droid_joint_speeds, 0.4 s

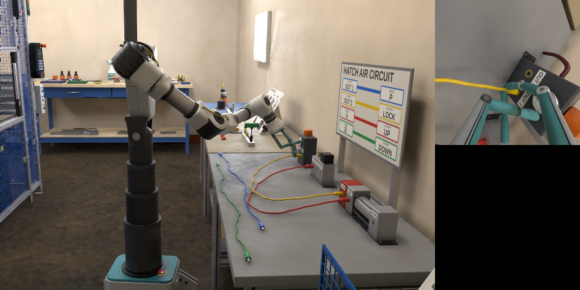R joints 47 -15 -67 63 6 -78 61, 676 239 55, 58 7 -81, 81 10 58, 34, tips 0 53 154, 7 -3 198, -9 -3 199. Torso joints 423. Base. Camera 402 -1666 545, -5 97 -23, 100 5 1

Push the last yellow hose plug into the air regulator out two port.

[0.03, -0.03, 0.02, -0.10, 0.02, 0.06, -0.02, 0.79, 0.000, 0.004, 0.001, 0.049, 0.017, 0.022, -0.041, 0.021, 0.020, 0.000, -0.001, 0.000, 0.000]
